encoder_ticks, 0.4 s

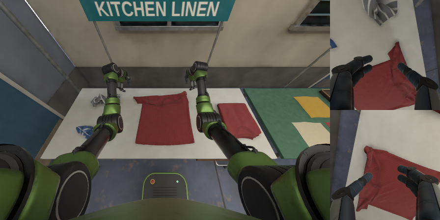R joints -1 45 66 14 -69 153, 796 -199 1042, 9 -7 -99, -90 -43 -5, 56, tips 0 -37 145, 12 36 146, -12 36 147. L joints 10 44 67 20 -72 143, 783 321 1036, 9 8 -99, 91 -42 5, 55, tips 0 36 145, 12 -36 146, -12 -36 147. Torso joints 677. Base. Head 0 55. Camera 114 1 1672, 57 0 -82, 0 -100 0
2042,2556,2799,2203,1261,3788,56,0,-37,145,12,36,146,-12,36,147,2167,2546,2806,2277,1233,3675,55,0,36,145,12,-36,146,-12,-36,147,677,0,0,2048,2048,2673

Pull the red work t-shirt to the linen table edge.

2042,2571,2763,2205,1279,3783,55,0,-37,146,12,36,147,-12,36,147,2165,2560,2771,2277,1249,3670,55,0,37,146,12,-36,146,-12,-36,147,677,-92,5,2050,2048,2672
